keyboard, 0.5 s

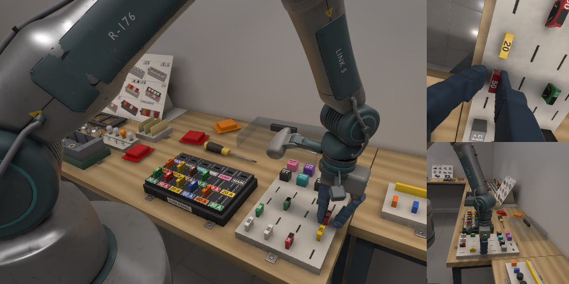R 208 492 487, -6 100 4, -82 -7 57, 18. Base. Camera 504, -5 49 87, 100 9 0

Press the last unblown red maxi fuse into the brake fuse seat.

> x18
